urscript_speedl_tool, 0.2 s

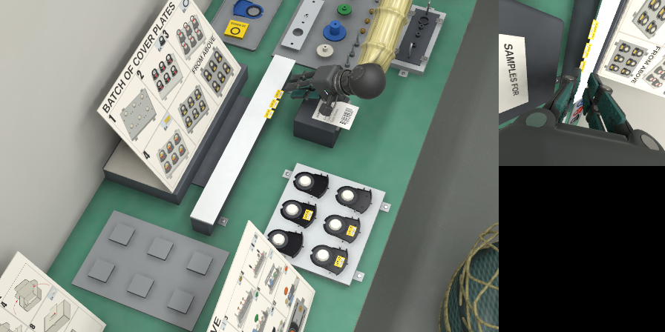R 59 1605 1270, -69 59 42, -55 -80 24, 15. Base. Camera 1716, -3 84 54, 100 4 0

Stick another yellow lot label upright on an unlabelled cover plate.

speedl(in_tool([0.006, -0.028, 0.078, 0.00, 0.00, 0.00]), a=5)
rq_move(221)
set_base([0.000, 0.000, 0.00])
